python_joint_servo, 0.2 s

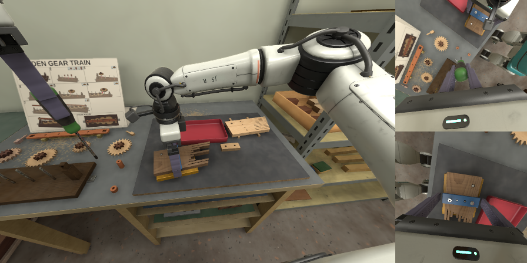R joints 109 11 -107 87 -70 78 -19, 457 -9 52, 0 0 -100, 100 1 0, 128. L joints 131 37 -102 82 121 -107 -8, 458 216 278, 0 0 -100, -82 -58 0, 31. Torso joints 307. Base. Camera 152 -19 425, 74 -17 -65, -23 -97 0
right.servo_j([1.897, 0.192, -1.870, 1.513, -1.227, 1.368, -0.340])
right.gripper.move(0.128)
left.servo_j([2.279, 0.638, -1.776, 1.429, 2.104, -1.871, -0.140])
left.gripper.move(0.031)
torso.move(0.307)
base.move(0.000, 0.000, 0.000)

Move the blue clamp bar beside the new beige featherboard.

right.servo_j([1.894, 0.193, -1.873, 1.515, -1.231, 1.364, -0.339])
left.gripper.move(0.000)
